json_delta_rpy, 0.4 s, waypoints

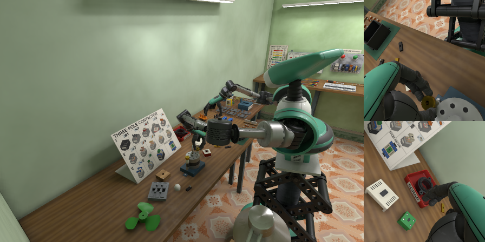R 494 -170 1008, 1 0 -100, 94 34 0, 88, tips 15 -5 125, 24 98 125, 7 98 126, -10 40 66, -21 39 59. L 487 131 918, 5 18 -98, 60 78 17, 17, tips 16 -30 124, 24 -62 125, 6 -63 124, -10 -43 56, -22 -42 51. Base. Camera 112 1028 1578, 42 -79 -44, -89 -45 -4

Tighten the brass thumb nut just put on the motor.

{"right": {"position": {"x": -0.5, "y": 0.0, "z": -0.1}, "rotation": {"roll": 0.1, "pitch": 0.0, "yaw": 0.0}, "thumb": {"thumb_x": -0.4, "thumb_y": -0.8, "thumb_z": 0.1}, "middle": {"middle_x": 0.0, "middle_y": -0.2, "middle_z": 0.0}, "ring": {"ring_x": 0.0, "ring_y": 0.0, "ring_z": 0.1}, "little": {"little_x": 0.5, "little_y": 0.3, "little_z": -0.9}}, "left": {"position": {"x": -1.3, "y": 0.0, "z": -0.3}, "rotation": {"roll": -1.2, "pitch": 9.4, "yaw": -50.2}, "grip": 0.02, "thumb": {"thumb_x": -1.4, "thumb_y": -14.0, "thumb_z": -4.6}, "index": {"index_x": -0.9, "index_y": 4.9, "index_z": -1.4}, "middle": {"middle_x": 0.0, "middle_y": 5.1, "middle_z": -1.1}, "ring": {"ring_x": -0.2, "ring_y": 0.6, "ring_z": -0.2}, "little": {"little_x": 0.4, "little_y": 0.0, "little_z": -0.1}}}
